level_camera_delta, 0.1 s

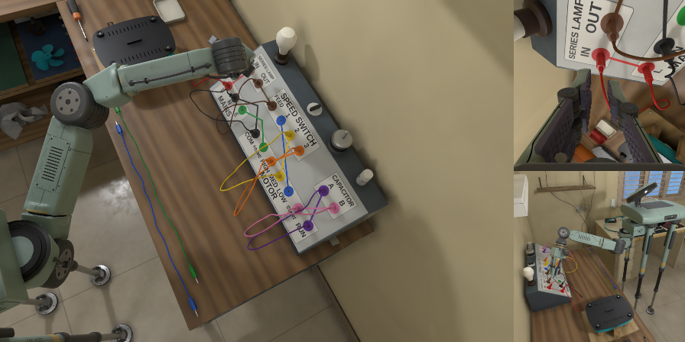R 39 801 678, 16 79 59, -58 56 -59, 18. Base. Camera 1008, 9 91 40, 100 -10 0

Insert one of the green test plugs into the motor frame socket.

R479474487495485492503 B500500500
